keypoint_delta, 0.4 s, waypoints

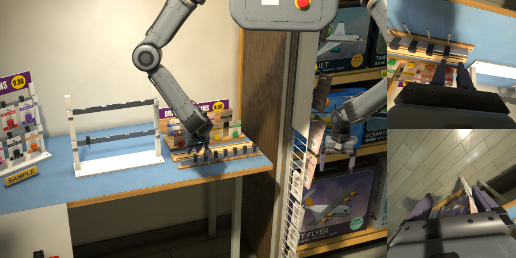R 524 892 1489, 0 100 0, -99 0 17, 94. L -15 911 1683, -17 82 55, -95 0 -31, 28. Base. Camera 992, -1 44 90, 100 1 0

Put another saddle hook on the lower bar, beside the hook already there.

R500500500 L516505506500501498500501498 B500500500
